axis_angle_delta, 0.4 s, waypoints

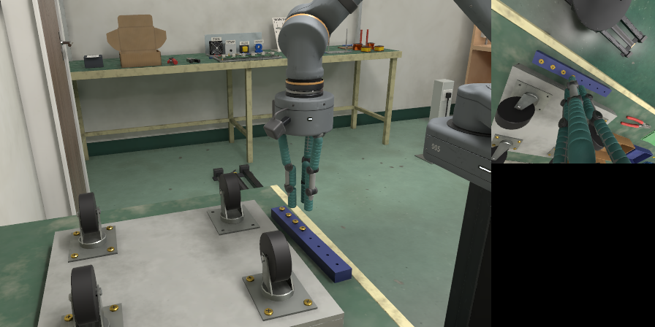R 454 -12 864, 0 1 -100, -97 22 0, 20. Base. Camera 754 651 1215, -26 -90 -36, -96 29 -2

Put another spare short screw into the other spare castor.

position: -0.2 0.2 -5.0; rotation: -0.06 -0.05 1.00 2.2
base: 0.0 0.0 0.0
